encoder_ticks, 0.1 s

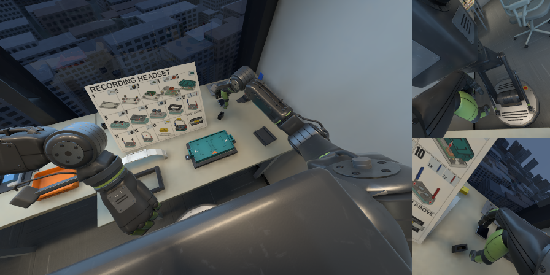R joints 35 37 -29 91 34 -72 23, 572 -282 91, -1 -1 -100, 100 4 -1, 62, tips 15 9 124, 24 85 125, 6 86 125, -10 40 66, -22 39 60. L joints 99 43 -104 140 124 -67 -75, 169 111 212, 0 0 -100, 95 33 0, 14, tips 15 -26 124, 15 -67 125, 6 -44 74, -10 -40 66, -22 -39 59. Torso joints 447. Base. Head -20 58. Camera 88 -24 622, 50 -18 -85, -34 -94 0
2445,2472,1715,3083,2430,1230,2305,62,15,9,124,24,85,125,6,86,125,-10,40,66,-22,39,60,3173,2536,868,3642,3464,1290,1193,14,15,-26,124,15,-67,125,6,-44,74,-10,-40,66,-22,-39,59,447,0,0,2048,1822,2707

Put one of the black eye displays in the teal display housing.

2509,2441,1709,2918,2454,1302,2213,61,15,9,124,24,85,125,6,85,125,-11,40,66,-21,39,60,3173,2536,868,3643,3463,1290,1193,14,15,-26,124,15,-67,125,6,-44,75,-10,-40,66,-21,-39,59,447,0,0,2048,1822,2706
